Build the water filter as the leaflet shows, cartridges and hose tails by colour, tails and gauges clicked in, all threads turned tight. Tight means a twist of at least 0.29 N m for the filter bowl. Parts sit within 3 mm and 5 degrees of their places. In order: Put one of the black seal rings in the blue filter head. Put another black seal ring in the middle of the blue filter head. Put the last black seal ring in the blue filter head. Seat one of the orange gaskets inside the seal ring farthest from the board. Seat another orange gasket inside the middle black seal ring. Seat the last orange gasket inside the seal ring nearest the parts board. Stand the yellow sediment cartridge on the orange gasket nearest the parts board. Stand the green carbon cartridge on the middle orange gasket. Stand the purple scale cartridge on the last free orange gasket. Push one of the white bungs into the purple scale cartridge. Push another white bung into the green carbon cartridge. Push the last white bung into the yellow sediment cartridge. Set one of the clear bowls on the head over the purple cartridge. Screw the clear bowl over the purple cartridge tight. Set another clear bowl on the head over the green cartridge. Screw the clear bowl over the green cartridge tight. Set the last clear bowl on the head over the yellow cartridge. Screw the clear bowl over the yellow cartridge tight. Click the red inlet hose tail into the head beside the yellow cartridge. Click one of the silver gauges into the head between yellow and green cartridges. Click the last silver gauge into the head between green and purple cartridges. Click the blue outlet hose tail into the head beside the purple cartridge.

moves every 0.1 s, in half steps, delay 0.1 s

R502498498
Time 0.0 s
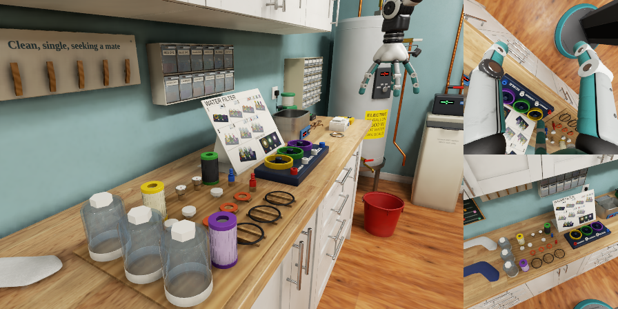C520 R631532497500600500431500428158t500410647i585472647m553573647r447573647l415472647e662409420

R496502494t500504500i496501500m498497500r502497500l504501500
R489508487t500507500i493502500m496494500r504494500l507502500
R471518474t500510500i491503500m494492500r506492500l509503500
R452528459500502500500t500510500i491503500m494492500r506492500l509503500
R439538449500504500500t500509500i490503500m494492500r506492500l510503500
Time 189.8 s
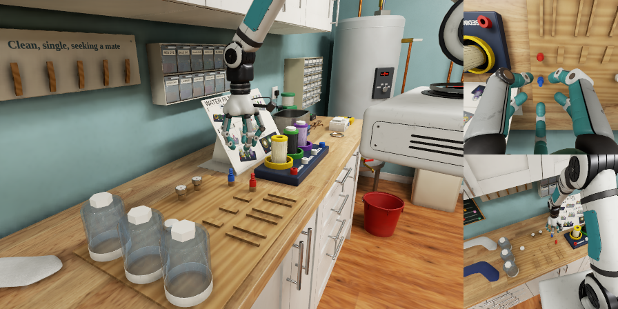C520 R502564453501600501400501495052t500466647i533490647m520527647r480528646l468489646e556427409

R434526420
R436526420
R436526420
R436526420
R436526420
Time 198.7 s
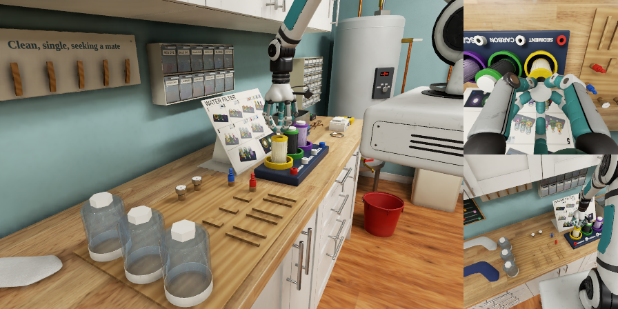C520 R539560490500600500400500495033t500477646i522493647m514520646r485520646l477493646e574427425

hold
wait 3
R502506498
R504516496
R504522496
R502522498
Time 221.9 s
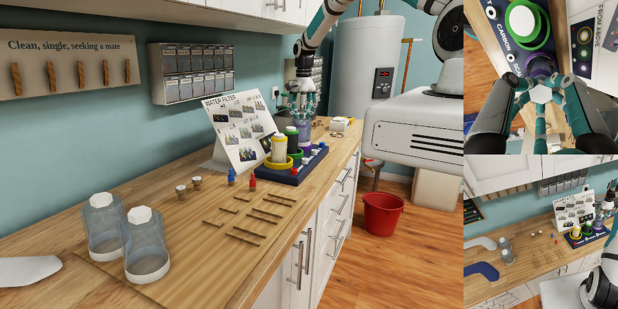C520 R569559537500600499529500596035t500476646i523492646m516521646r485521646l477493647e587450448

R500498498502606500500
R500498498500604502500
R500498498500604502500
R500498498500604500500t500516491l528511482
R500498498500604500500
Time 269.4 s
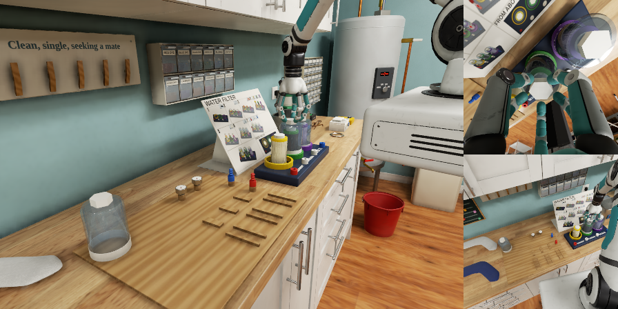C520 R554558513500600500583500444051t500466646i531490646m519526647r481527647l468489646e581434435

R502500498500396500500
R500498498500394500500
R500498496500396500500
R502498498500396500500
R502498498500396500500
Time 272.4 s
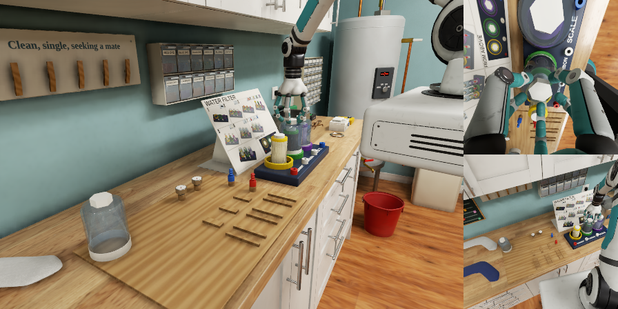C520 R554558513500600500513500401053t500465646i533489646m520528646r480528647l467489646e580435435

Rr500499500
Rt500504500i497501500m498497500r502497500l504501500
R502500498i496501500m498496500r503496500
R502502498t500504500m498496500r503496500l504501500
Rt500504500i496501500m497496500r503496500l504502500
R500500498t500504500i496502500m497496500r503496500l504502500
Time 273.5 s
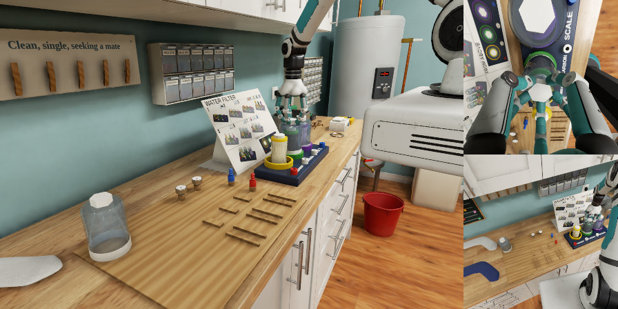C520 R554559513500600500496500400038t500473647i527491647m517522647r485521647l475492647e580435436

R502500498500602500500t500518491i475509487m485479486r514479486l522506487
R502500498500604502500t500522489i471511482m482475482r517475481l528508483
R502498498500604502500
R502498498500604500500t500520489
R502498498500606500500i473511483m484475483
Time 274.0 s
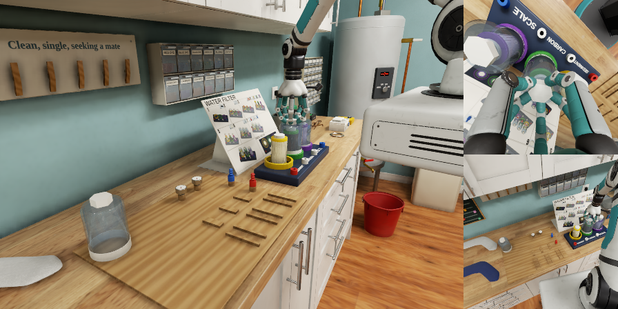C520 R554560513500600500417500444034t500475646i525491646m514521646r486520646l477493646e580435436

R502498498500606500500l526507484
R502498498500604500500
R502498496500604500500
R502498496500604500500
R502498496500604500500
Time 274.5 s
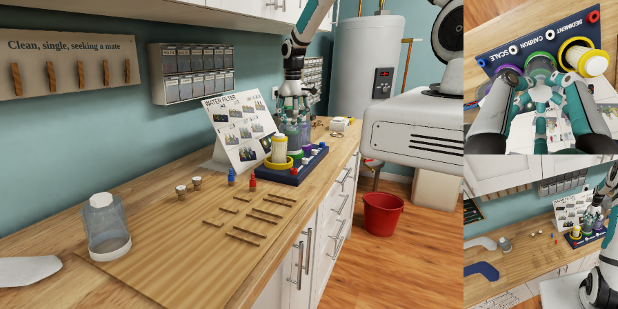C520 R554560513500600500408500539034t500475646i525491646m514521646r486520646l477494646e580435436

R502498496500604500500i473512483m485474483r517475482l527506484
R502498496500606500500
R502498496500606500500
R500498496500604500500
R500498496500604500500
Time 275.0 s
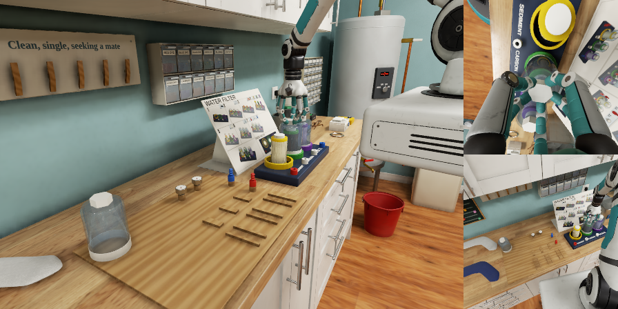C520 R554560513500600500482500598034t500475646i525491646m514521646r486520646l477494646e580435436

R500498496500604500500
R500498496500604500500
R500498496500606500500
R500496496500606500500
R500496496500604500500i473513483m486473483
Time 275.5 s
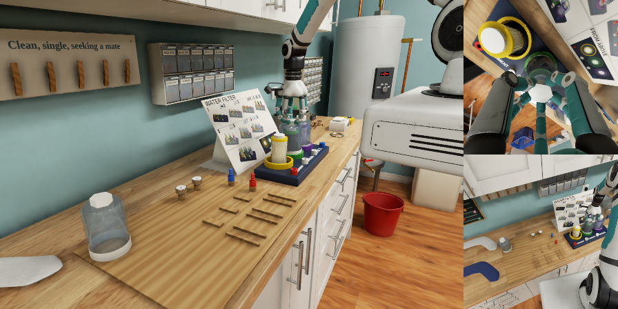C520 R554560513500600500572500569034t500475646i525491646m514521646r486520646l477493646e580435436

R500496498500604500500
R500496498500604500500
R500496498500604500500
R500496498500606500500
R500496498500606500500
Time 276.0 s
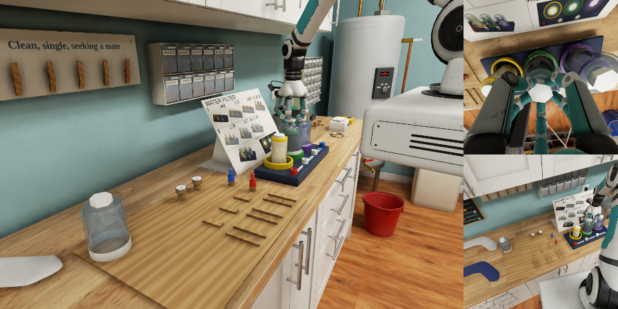C520 R554560513500600500598500478034t500475646i525491646m515521646r486520646l477493646e580436436

R500496498500596500500i473514483
R500496498500582500500
R502496498500558500500t500518491i476514485m488475484r514477484l524505486
R502496498500528500500t500516492i478513487m490477487r513479487l521504488
Rt500513494i481513489m492479489r511482489l519503490
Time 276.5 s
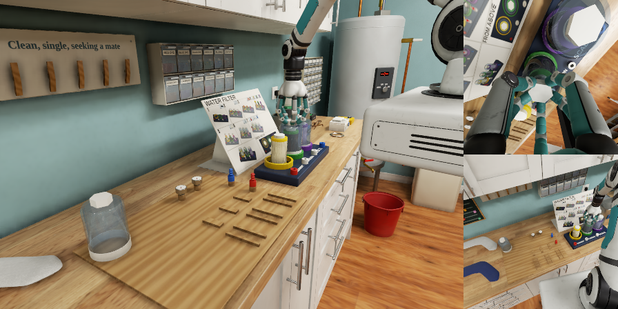C520 R554560513500600500551500414034t500475646i525491646m515521646r486520646l477493646e580436436

hold
Rt500516492i478514487m490477487r513479487l521504488
Rt500518491i476514485m488475485r515477485l524505486
Rt500520489i473515482m487473482r516475482l526506484
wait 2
R502494498t500511495i484508492m492484492r510486492l515504493
R502492498t500501500i498501500m499498500r501499500l502500500
R502490498t500499500i501500500m501500500r500501500l499500500
R502488498m501500500
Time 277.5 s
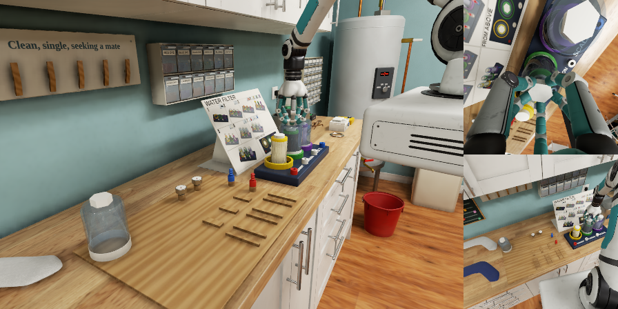C520 R554560513500600500548500412035t500474646i526491647m515521647r486520647l476493646e580435436

R502488500t500500499i500500499m501500499r500500499l500500499
R502490498500496500500t500500499i500500499m500500499r500500499l500500499
R502494498500472500500t500496499i504499499m502503499r498503499l497499499
R500498498500444500500t500493500i506499500m504505500r495507499l493497500
R500500498500420500500t500494501r495506500
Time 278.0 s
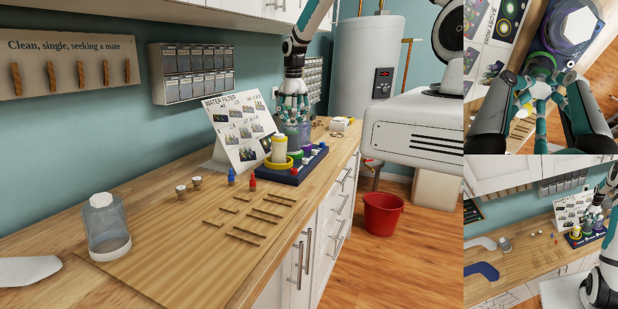C520 R554558513500600500556500417040t500472646i527490646m516523646r484522646l474492646e581435435

R500500498500404500500
R502498498500398500500
R502498498500396500500
R502498498500396500500
R502500496500396500500
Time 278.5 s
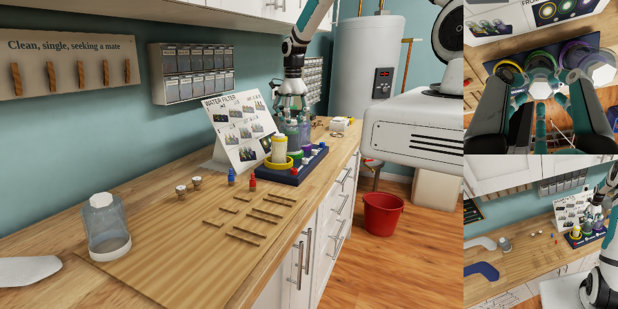C520 R554558513500600500600500490052t500466647i532489646m520528647r480528646l468490646e580435435

R500500496500396502500
R500498498500394502500
R502498500500394500500
R502498500500396500500
R502498498500396500500
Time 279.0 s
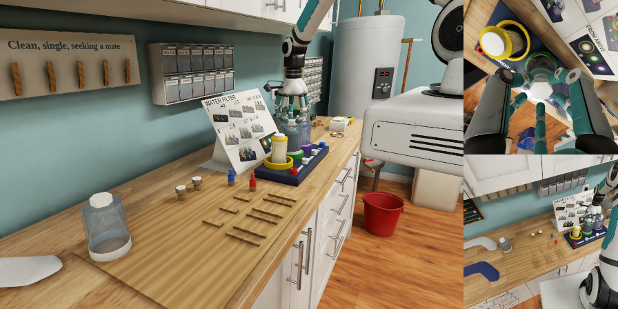C520 R554558513500600500562500578053t500466647i532489646m520528647r480528646l468490646e580435435

R502498498500396500500
R500498498500396500500
R500500498500396500500
R502500498500396500500
R502498498500396500500
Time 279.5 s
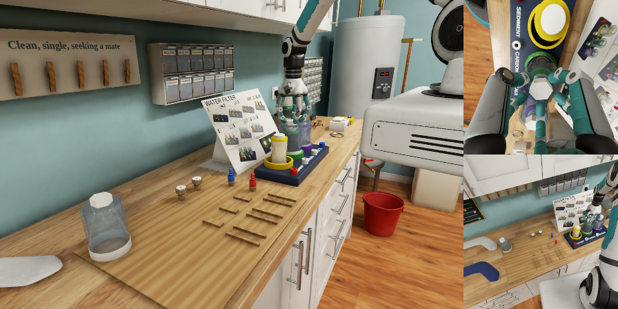C520 R554559513500600500469500595053t500466647i532489646m520528647r480528646l468490646e580435435

R502498498500396500500
R500498498500396500500
R500498498500396500500
R500498498500394500500
R502498498500394500500
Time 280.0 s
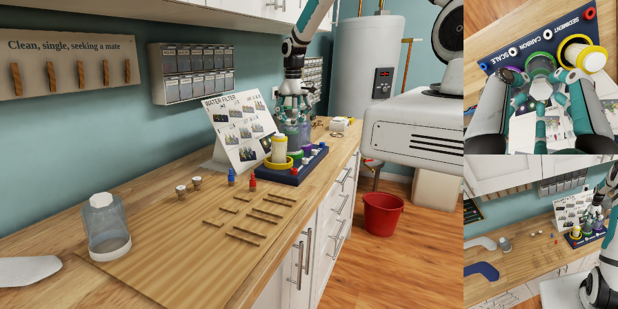C520 R554559513500600500403500526053t500466647i532489646m520528647r480528646l468490646e580435436

R502498498500396500500
R502498498500396502500
R500498498500396502500
R502500498502396500500
R502500498502396500500
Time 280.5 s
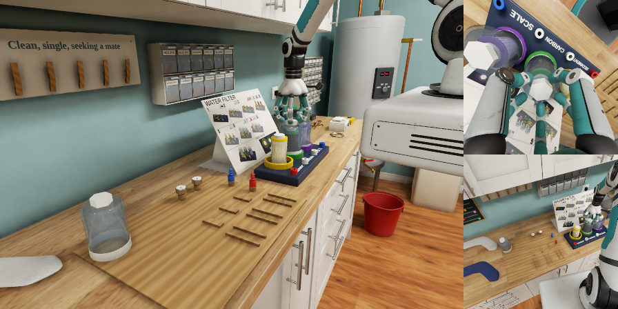C520 R554559513500600499426499433053t500466647i532489646m520528647r480528646l468490646e580435436

R500498498500396500500
R500498498500408500500
R502498498500424500500
R502498498500452500500
R502498498500480500500
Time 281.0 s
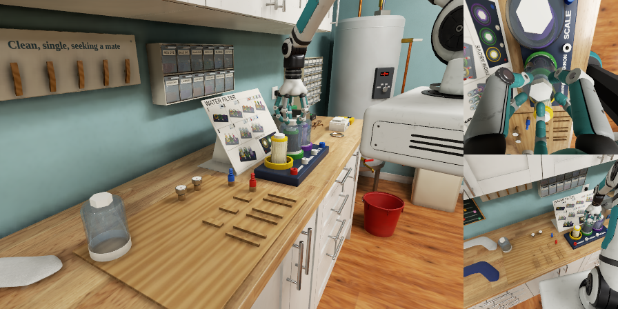C520 R554559513500600500505500400053t500466647i532489646m520528647r480528646l468490646e580435436

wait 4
R500498498
hold
hold
R500500498t500501500m500499500
R500502498t500504500i497501500m497496500r502497500l503501500
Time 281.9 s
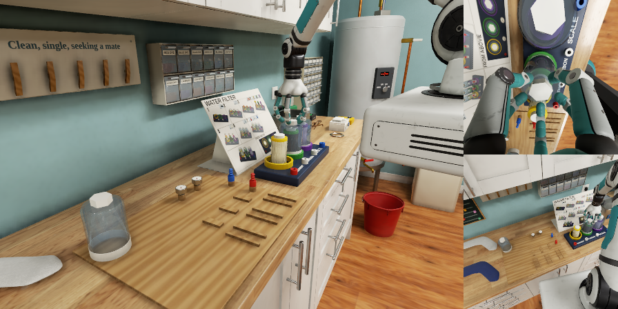C520 R554559513500600500514500401053t500466647i532489646m520528647r480528646l468490646e580435436

R502502498t500505500i496502500r503497500l504501500
R502502498t500505500m497496500r503497500
Rt500505500i496501500m497496500r503496500l504501500
R500500498502504500500t500505500i496501500m497496500l504501500
R500500496500528500500t500499500i496501500m497496500r502496500l504501500
